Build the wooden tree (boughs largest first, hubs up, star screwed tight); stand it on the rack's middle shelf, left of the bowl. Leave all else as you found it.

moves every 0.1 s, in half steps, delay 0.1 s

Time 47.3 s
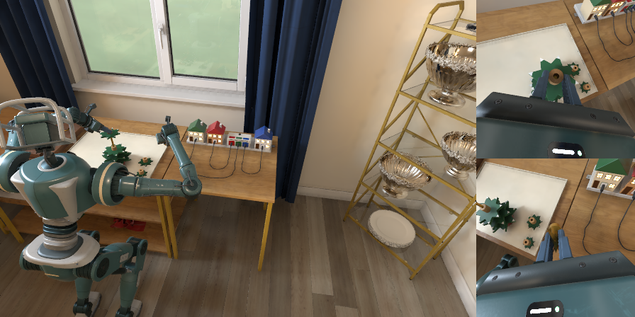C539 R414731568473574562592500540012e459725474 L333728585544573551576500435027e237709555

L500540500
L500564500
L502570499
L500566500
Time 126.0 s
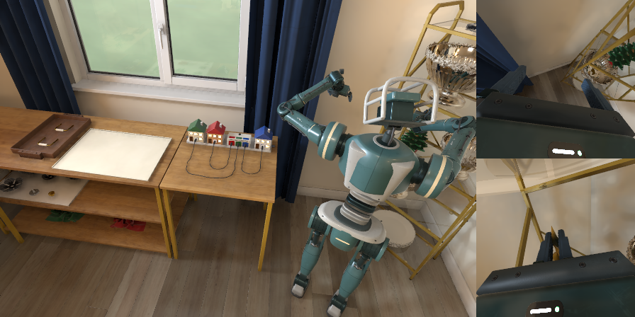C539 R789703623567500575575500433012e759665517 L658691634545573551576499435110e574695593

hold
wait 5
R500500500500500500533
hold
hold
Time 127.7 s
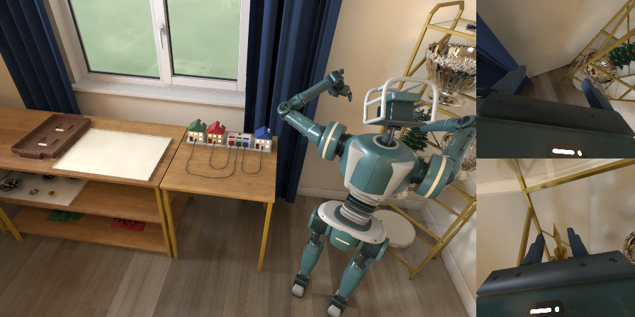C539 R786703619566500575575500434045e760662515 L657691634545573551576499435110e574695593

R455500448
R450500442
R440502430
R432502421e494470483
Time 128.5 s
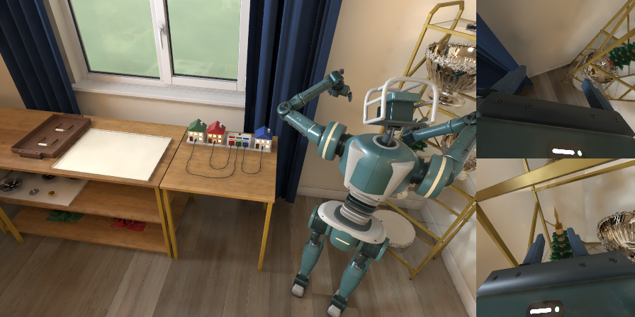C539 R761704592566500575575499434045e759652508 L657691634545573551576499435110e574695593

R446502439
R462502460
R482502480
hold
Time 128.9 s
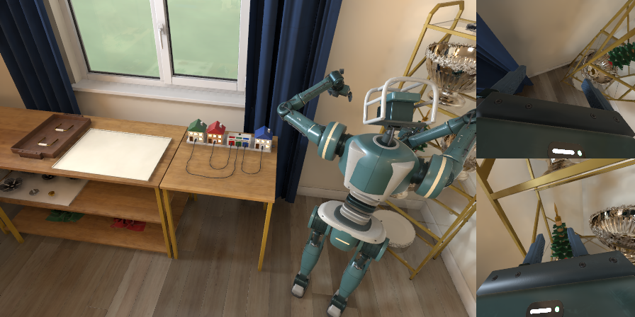C539 R750704579566500575575500434045e757650508 L657691634545573551576499435110e574695593

R500500500
hold
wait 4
R501502502
hold
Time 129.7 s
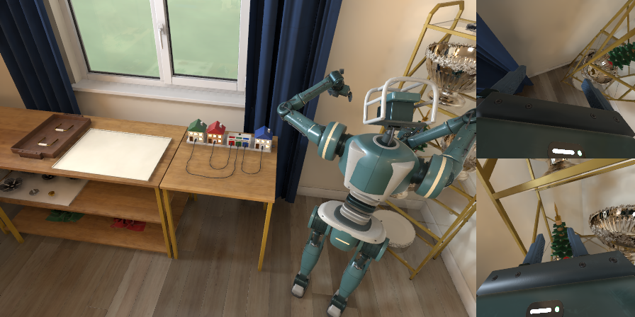C539 R749704578566500575575500434045e757650509 L657691634545573551576499435110e574695593

hold
hold
hold
hold
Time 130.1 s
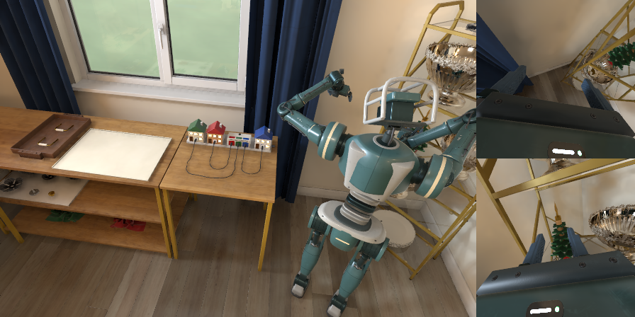C539 R749704578566500575575500434045e757650509 L657691634545573551576499435110e574695593

hold
hold
hold
hold
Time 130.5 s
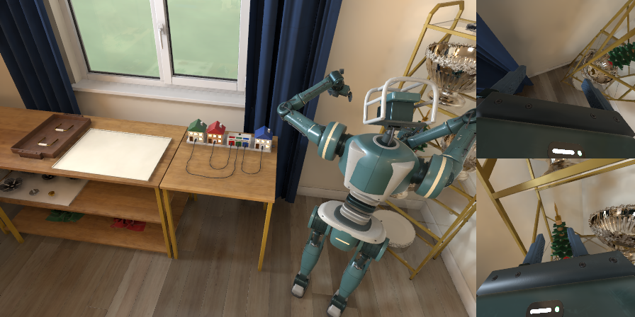C539 R749704578566500575575500434045e757650509 L657691634545573551576499435110e574695593

done
